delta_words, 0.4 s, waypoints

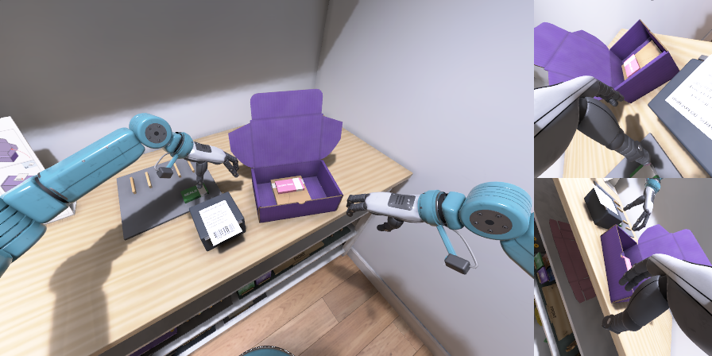R 246 422 267, 0 96 27, -84 -14 52, 60, tips 15 9 125, 21 84 126, 4 84 126. L -147 424 409, 0 100 6, -90 3 -43, 95, tips 16 8 124, 21 -102 126, 4 -102 125. Base. Head 0 46. Camera 1325, 0 72 70, 100 0 0

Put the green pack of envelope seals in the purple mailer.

R right 0 close 1t500500500i500500500m500500500 L left 96 down 39 away 20 tipnear 3 ccw 6 tipright 1 open 1t500501500i500500499m500501500 B500500500
